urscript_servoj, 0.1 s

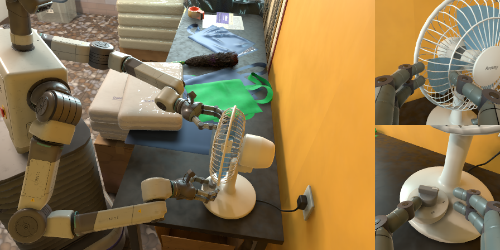R joints -31 20 43 116 -118 26 -123, 447 -570 53, 89 -23 -40, -19 -97 14, 45, tips 0 -32 145, 12 30 147, -12 31 147. L joints 85 -21 -87 48 -124 -6 -75, 540 -478 262, 31 -95 4, -95 -31 -2, 35, tips 0 26 146, 12 -27 149, -12 -26 149. Torso joints 190. Camera -55 -1037 991, 46 57 -68, 80 -60 4
servoj([-0.5419, 0.3463, 0.7470, 2.0302, -2.0570, 0.4589, -2.1477]) # right
rq_move(163) # right
set_thumb([0.000, -0.032, 0.145]) # right
set_index([0.012, 0.030, 0.147]) # right
set_middle([-0.012, 0.031, 0.147]) # right
servoj([1.4859, -0.3749, -1.5177, 0.8451, -2.1636, -0.1065, -1.3015]) # left
rq_move(184) # left
set_thumb([0.000, 0.026, 0.146]) # left
set_index([0.012, -0.027, 0.149]) # left
set_middle([-0.012, -0.026, 0.149]) # left
set_torso([0.190])

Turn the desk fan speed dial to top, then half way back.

servoj([-0.5331, 0.3320, 0.7436, 2.0421, -2.0854, 0.4652, -2.1329]) # right
rq_move(175) # right
set_thumb([0.000, -0.026, 0.144]) # right
set_index([0.012, 0.031, 0.147]) # right
servoj([1.4880, -0.3768, -1.5207, 0.8427, -2.1636, -0.1087, -1.2978]) # left
rq_move(191) # left
set_thumb([0.000, 0.024, 0.146]) # left
set_index([0.012, -0.026, 0.149]) # left
set_middle([-0.012, -0.025, 0.149]) # left
